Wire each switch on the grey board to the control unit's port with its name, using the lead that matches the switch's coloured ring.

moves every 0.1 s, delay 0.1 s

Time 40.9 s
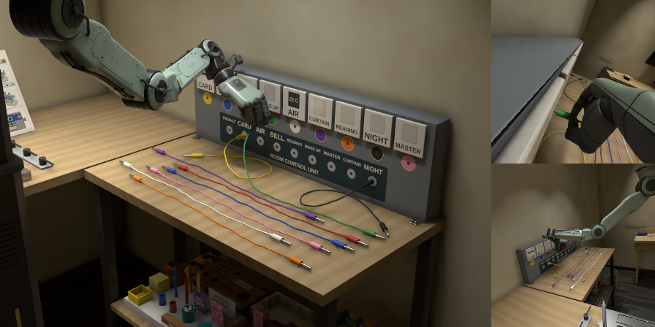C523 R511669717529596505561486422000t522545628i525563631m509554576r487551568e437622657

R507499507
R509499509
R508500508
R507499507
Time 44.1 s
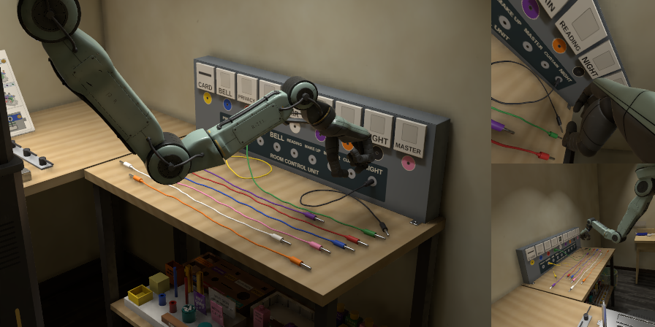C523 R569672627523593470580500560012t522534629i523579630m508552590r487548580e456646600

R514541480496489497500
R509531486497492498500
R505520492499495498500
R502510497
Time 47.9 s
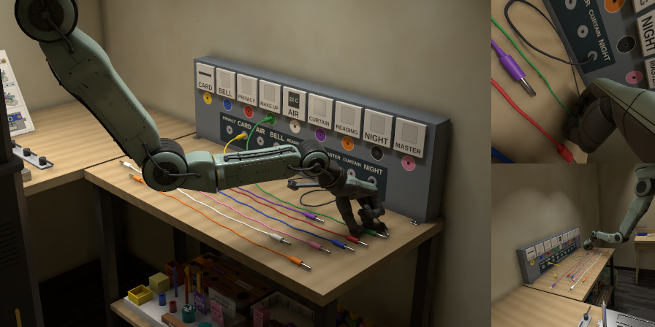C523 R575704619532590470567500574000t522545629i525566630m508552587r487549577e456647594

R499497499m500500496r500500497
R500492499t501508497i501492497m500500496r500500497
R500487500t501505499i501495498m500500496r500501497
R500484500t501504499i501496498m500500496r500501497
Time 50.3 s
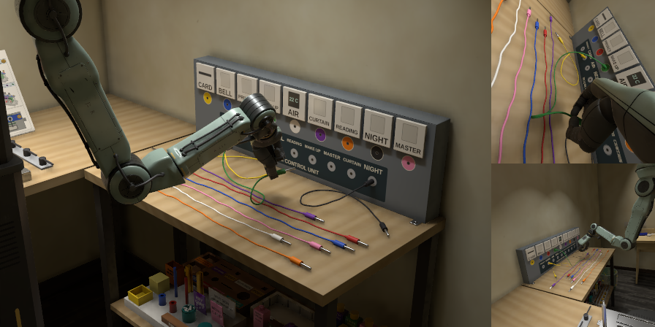C523 R519684664531595505483501599000t522547628i525565631m508553583r487550573e437655598

R522508534500494502500
R525506529501497501500
R525505526
R522505522501500499500
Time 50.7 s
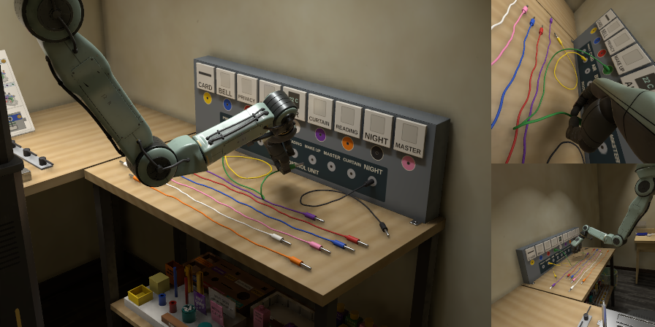C523 R529687678529596506477500597000t522547628i525565631m508553583r487550573e450648607

R518504518
R512502512
R506501506
R502500502m500500501
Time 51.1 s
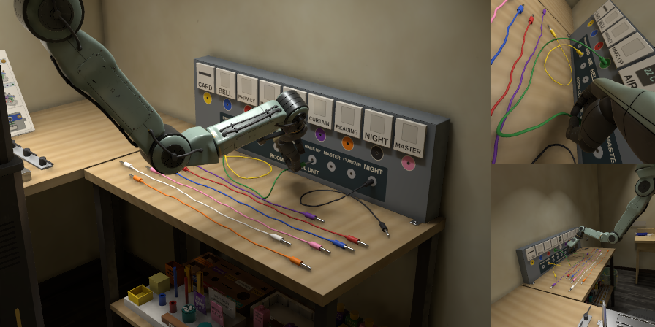C523 R535689683529595507477500597000t522547628i525565631m508553583r487550573e455644610

Rm500499500
R500500500m500500498r500500499
Rr500500498
R500500500500499501500m500501498
R501501501499491503500m500500498r500501498
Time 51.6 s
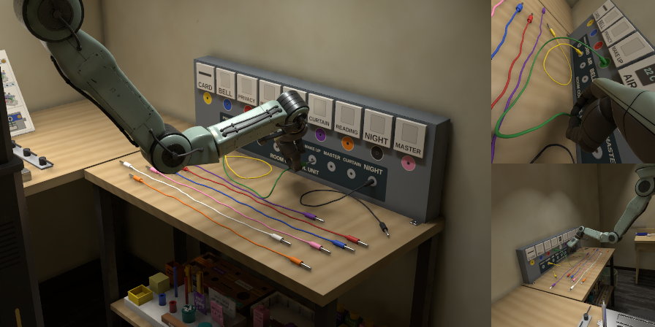C523 R535689683529595507477500597000t522547628i525565631m508553581r487550572e455643611

R502501502498483506500
R504500503497481507500
R504500503497481506500
R504500504498485505500m500500501r500499501
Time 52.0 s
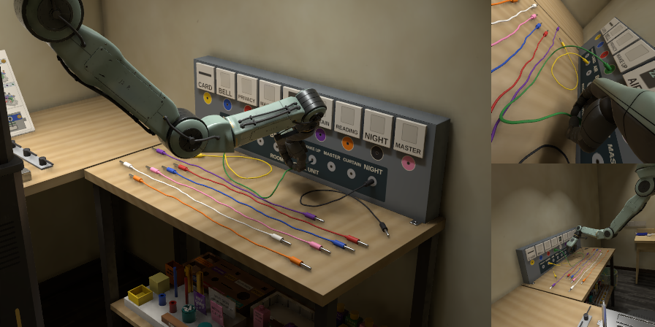C523 R536689684520598510455500589000t522547628i525565631m508553579r487551571e465636614

R505499505499490503500m500500502r500499502
R505499506499494502500
R505499506m500500502r500500502
R504499504
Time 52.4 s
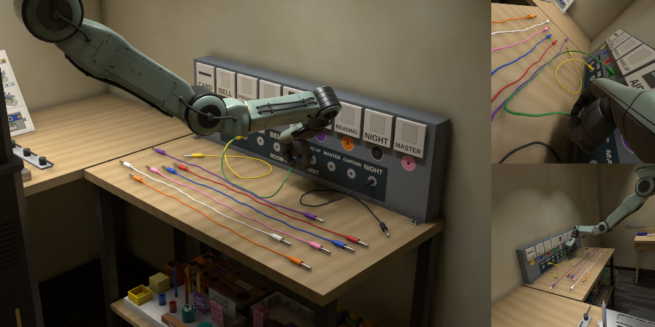C523 R538689687514599510442500582000t522547628i525565631m508553581r487550572e475624619

hold
Rm500500499r500500499
Rm500500498r500500498
hold
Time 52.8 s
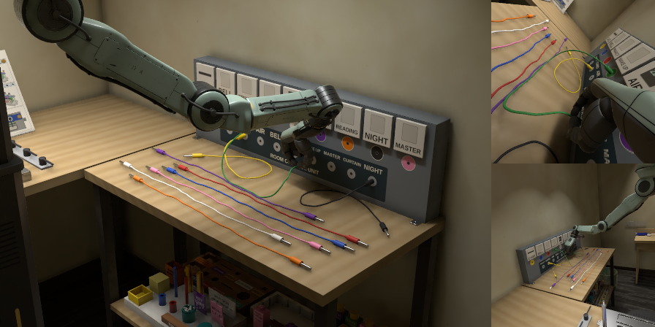C523 R538689687514598510443500582000t522546628i525565631m508553581r487550572e476622620

R502500502502498497500
R504500505505495493500m500500501
R506500506507493491500r500500501
R507499507507492491500
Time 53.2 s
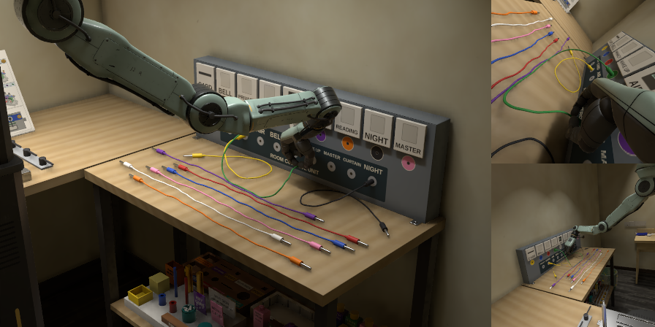C523 R540690689520597516438500579000t522546629i525565631m508553581r487550572e476623620

R507499507506494493500t501505498i501495497
R507500507504496496500t501506497i501494497
R508499507503498497500t500507497r500500499
R509498508503498497500i501493496
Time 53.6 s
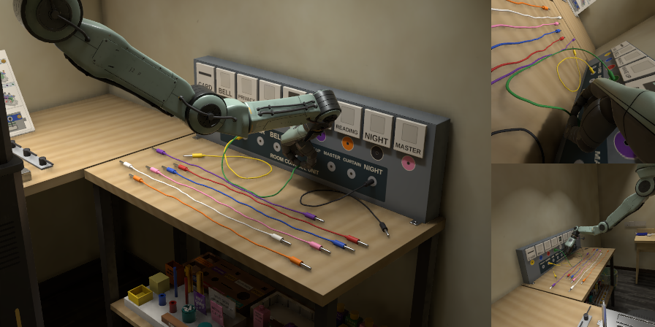C523 R542690691526593525432500573000t524546628i525565631m508553581r487550572e476623619

R510498510503498497500t499508497i501492496
R512498511502499497500t499509496
R508500507501499498500i501491495
Rt499510495m500500499
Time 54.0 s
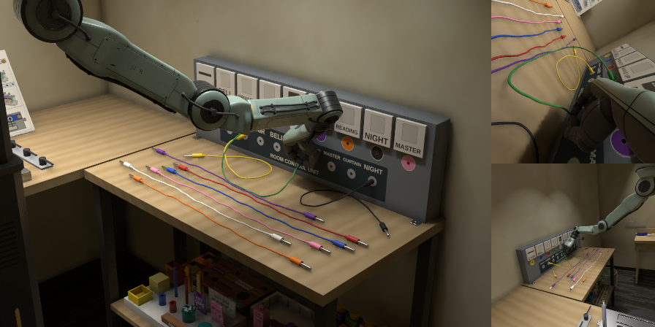C523 R543689693528592528430500571000t525546628i525565631m508553581r487550571e477621620

R506499506
Rt500511495i502490494
Ri502489494m500500499
R503499502t499508496i501492496m500500501r500500501
R498498498t499499498i500502498m500500503r500500502
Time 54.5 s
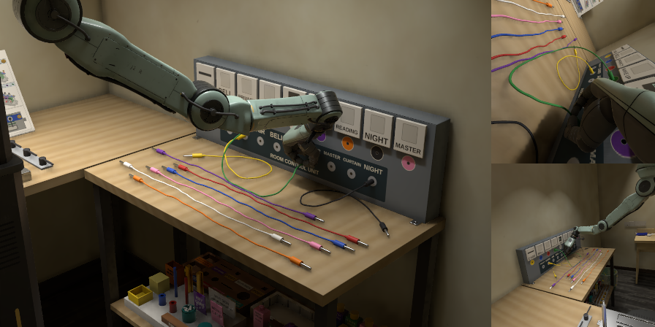C523 R543689692529592529430500571000t524546628i525565631m508553580r487550571e476622620

R495496495t498491500i499510499m500500505r500497505
R491494491t498488502i498512500m500501505r500499507
R486489487t499490501m500501504r500500506
R482484483t500496500m500500503
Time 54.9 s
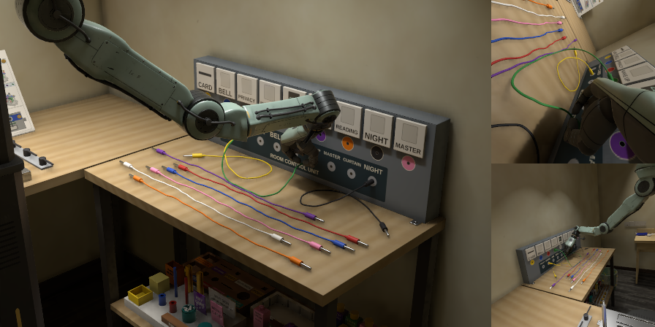C523 R542688691529591529430500571006t522538629i524574630m508553585r487548577e473627617

R479484479i500501500
R475487475m500500502
R471490472m500500502
R466483479499502502500
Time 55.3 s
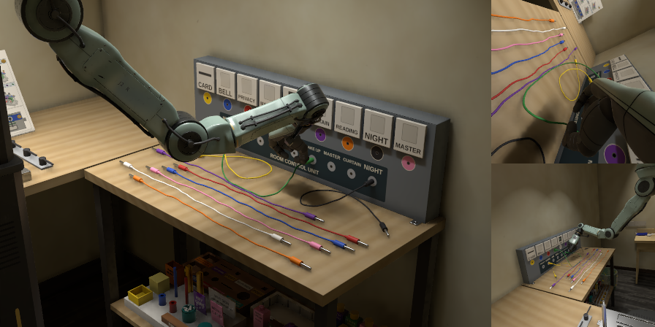C523 R531681680530591529430500572012t522535629i523578631m508553589r487549580e460641608

R461472491497505504500
R462466510494508507500
R467466530492510509500
R470472543492512511500
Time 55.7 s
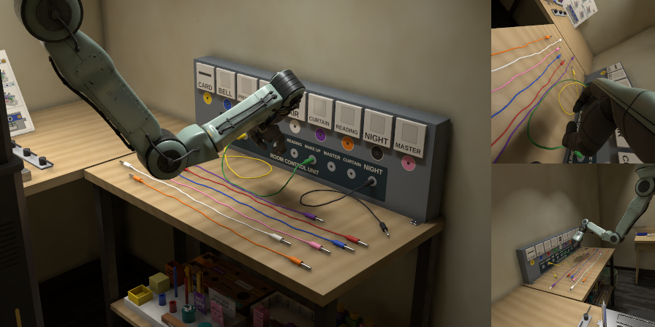C523 R514668679526594521437500578012t522534629i523578631m508553590r487549580e453645611

R468482548492514512500
R465490549493515513500
R463495548494515513500
R464500548495515513500
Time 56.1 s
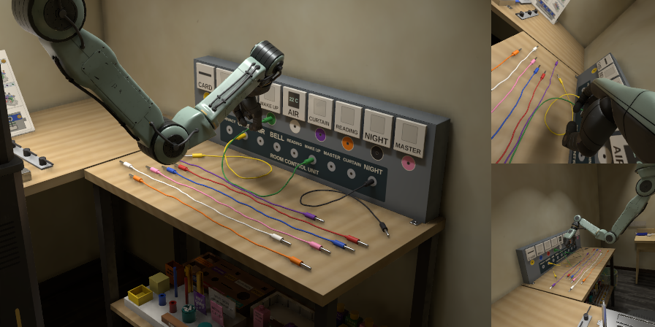C523 R499662699511599505455501589012t522534629i523578631m508553590r487549580e451641624

R465503548496515513500
R467510548497514513500
R470520546498513513500
R476532542499512512500
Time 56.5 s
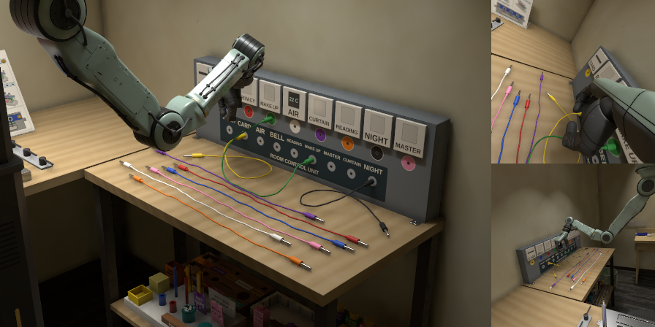C523 R483665720491600497476501597012t522534629i523578631m508553590r487549580e447637634

R483542537499511509500
R488545532500509507500
R491544527501507506500
R494537521501505504500
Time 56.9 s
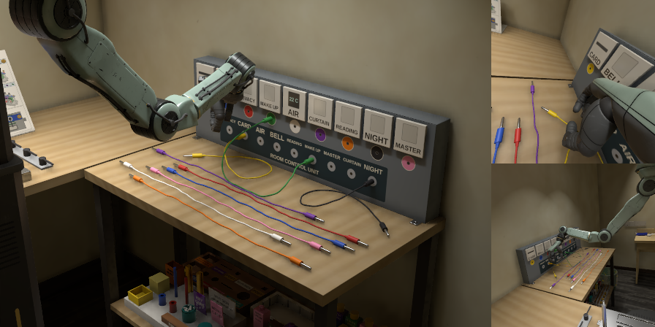C523 R475682736476597496490502600012t522534629i523578631m508553590r487549580e446634640

R497527514502504502500
R499516508502503501500
R500507503
R501502500501500500500
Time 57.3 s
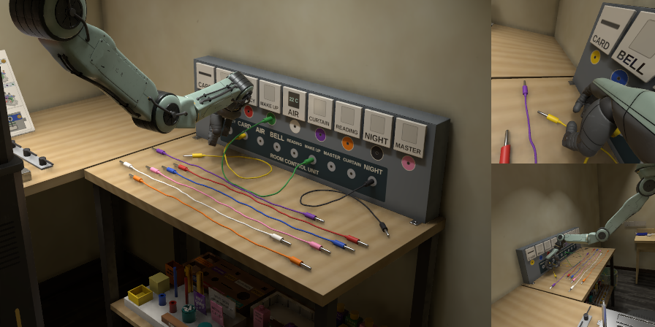C523 R473692741472596498495501600012t522534629i523578631m508553590r487549580e446631642

hold
R501500500
hold
hold
R498503499t500501500
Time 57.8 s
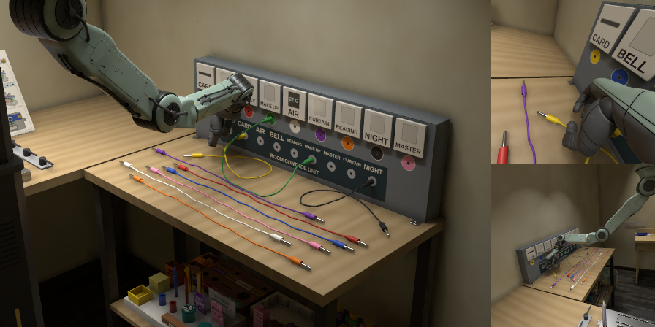C523 R473692742472596499495500600012t522534629i523578631m508553590r487549580e446631643

R495507499t500504499i500496499m500500499r500500499
R491513500t500501500i500498500m500499500r500499500
R489516500500499500500t500502499i500498499r500500499
R490517500t500508497i501493497m500500497r500500497
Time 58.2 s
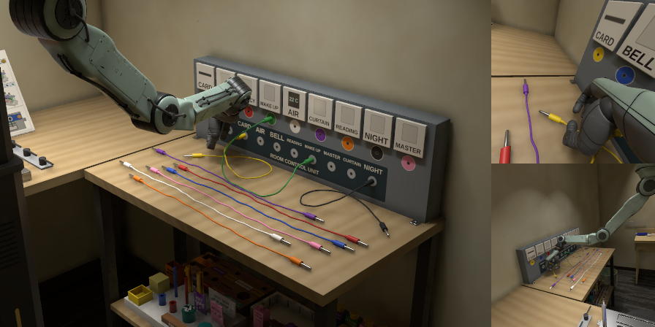C523 R471697742472596499495500600008t522537628i524576630m508552589r487548580e444633642

R494515500t500501501i500499501m500501500r500500501
R498513499t500502499i500497499m500500499r500501500
R500511499t500496502i500503502m500500502r500500502
R500508500500500499500i500502501
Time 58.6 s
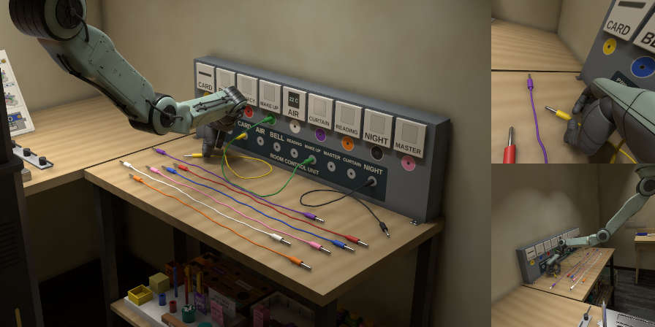C523 R468703741472596498494500600003t522540627i524572629m508552588r487549579e444633642

R500506500
R500504500
R500502500
hold
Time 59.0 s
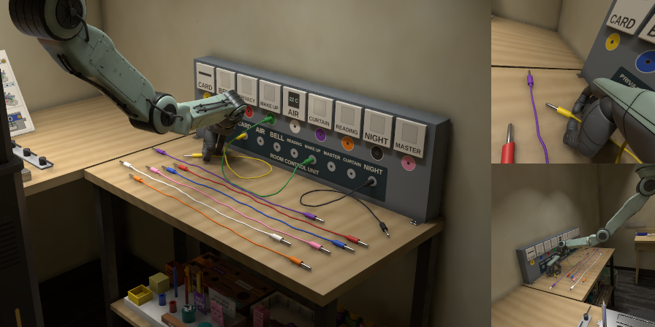C523 R468705741473596498494500600007t523538628i524574631m508552590r487548580e444632643

Ri499501500
Rt499501501i499500500
Rt499504501i500496500
hold
Rt500503500i501495500
Rt500502500i501495500
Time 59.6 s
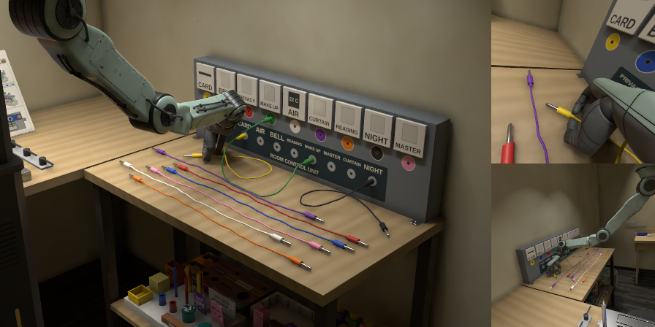C523 R468705741473596498494500600002t522541628i524572631m508552590r487548580e444632643

Ri501495500
Rt499502500i500495500
Rt499503501i500495500
Rt500503501i500499500
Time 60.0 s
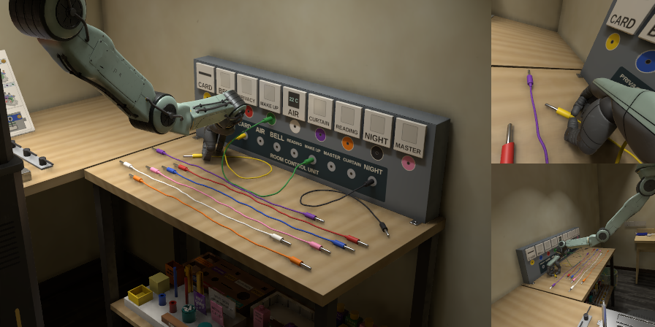C523 R468705741473596498494500600000t523543628i525566631m508552590r487548580e444632643

Rt500502500i500498499r500500499
Rt501506497i502493496m500500497r500500497
Rt501509495i502490494m500499496r500500496
Rm500500496r500500496
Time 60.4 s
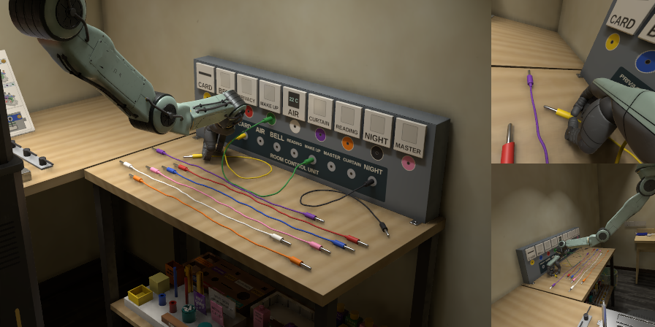C523 R468705741473596498494500600000t523545628i526564630m508553588r487548578e444632643

R500499500i501491495m500500496r500500497
R500496500m500500496r500500497
R500492500t501507497i502492496m500500496r500500497
R500488500t501504499i501495498m500500496r500501497
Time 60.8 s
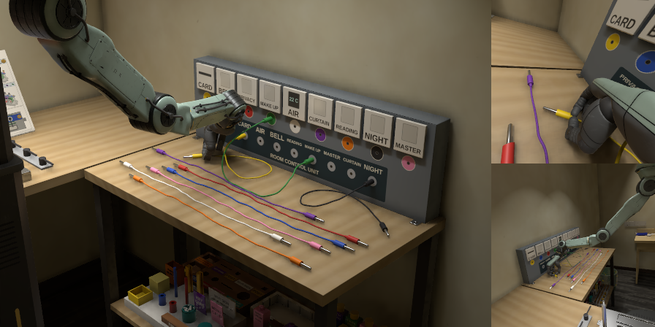C523 R468704741473596498494500600000t522545628i525564630m508552582r487548573e444633642

R500485499i501496498m500500496r500501497
R500484500i500495498m500500496r500501497
R500488500m500501497r500501497
R500494500
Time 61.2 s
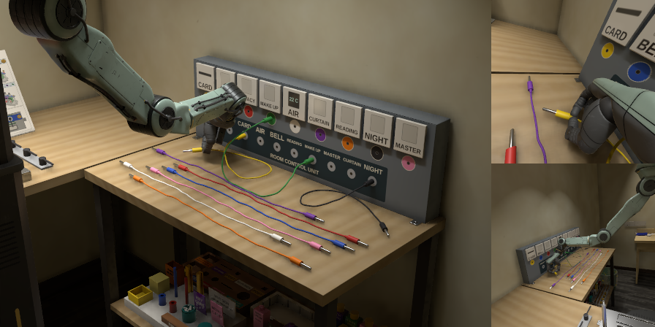C523 R468698742473596498494500600000t522544628i525564631m508553577r487550569e443634641

Rm500501499r500502499
hold
hold
R499498501499504500500
R497495502498511500500
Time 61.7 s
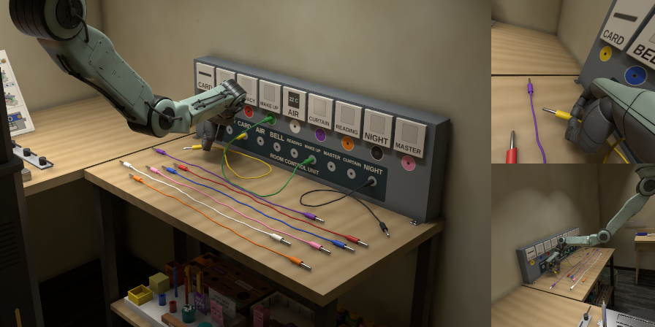C523 R468697741473596498495500600000t522544629i525564631m508554576r487552568e443634641

R495493503496518500500
R493491505494523500500i501494497
R493489506494526500500t501507497i502493496
R493489506493528500500t501508496i502492495
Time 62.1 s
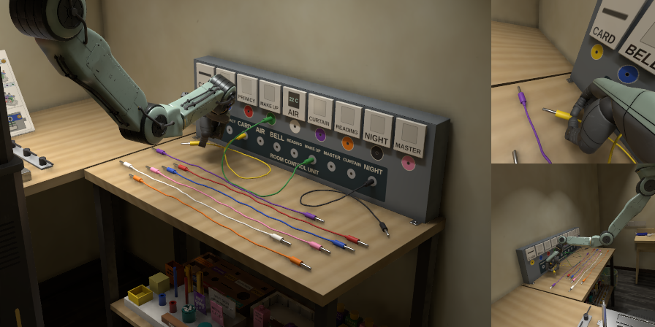C523 R466693743472596500524507597000t522544629i525563631m508554576r487552568e435640638

R493489506493529501500t501510496i502491495
R493489506494529502500t501510495i501490494
R492488506494529502500t501510495
R492488507494529503500
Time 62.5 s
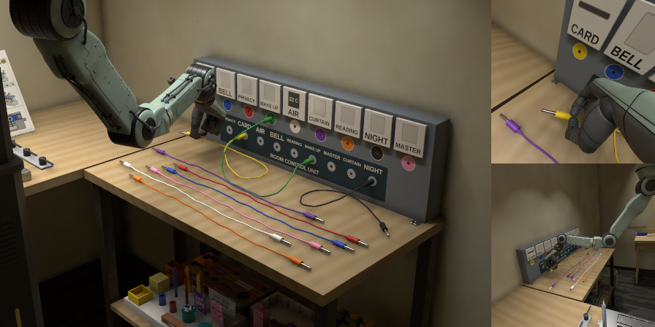C523 R464689745471596503558516580000t522545629i526563631m508554576r487552568e430641639

R493488507494529504500
R493489506494530505500
R492488506495530505500
R492488506496529506500
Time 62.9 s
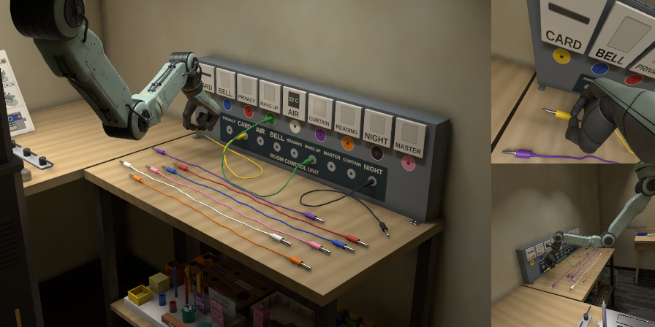C523 R460684749467594509586526544000t522545628i525563631m508554576r487552568e426637646

R492488507497529506500
R493488506497530506500
R492488506498529507500
R492488506499529507500
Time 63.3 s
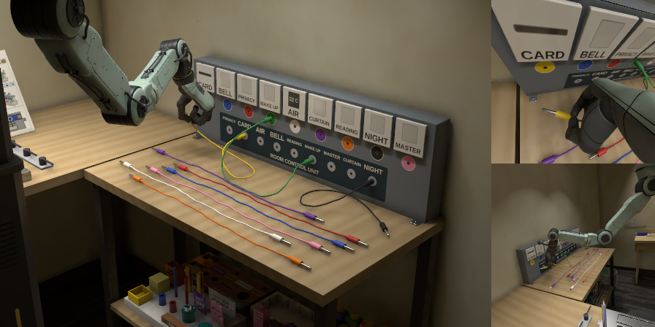C523 R457679752465592520594535501000t522545628i525563631m508554576r487552568e425630654

R493488506500529507500
R493488506500529506500
R492489506501529506500
R492489507502530507500
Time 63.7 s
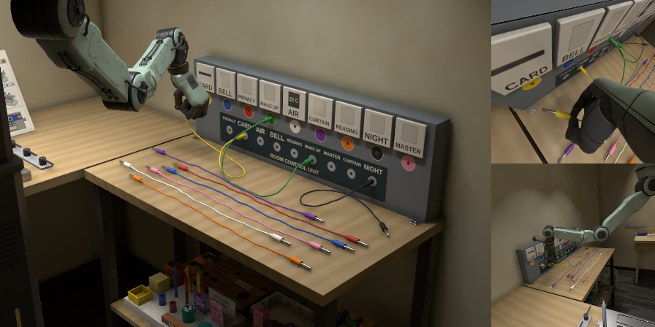C523 R454673755468588535581544461000t522545628i525563631m508554576r487552568e424623661

R493489507503530506500
R495489509504529505500
R498493511504526505500
R503498513503519504500
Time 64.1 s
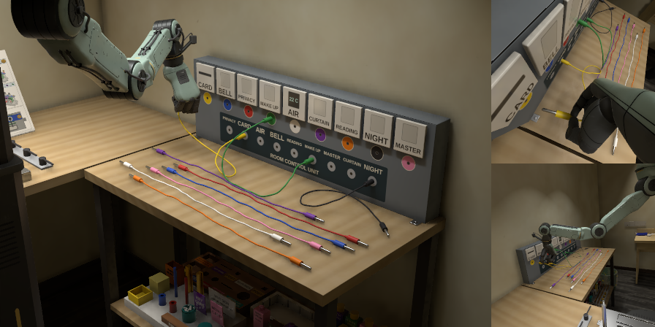C523 R451668760483583553548554431000t522545628i525563631m508554576r487552568e423616667

R507502512501511502500
R506502508501505501500
R503501503
R501500500t502508497i502492496r500500499
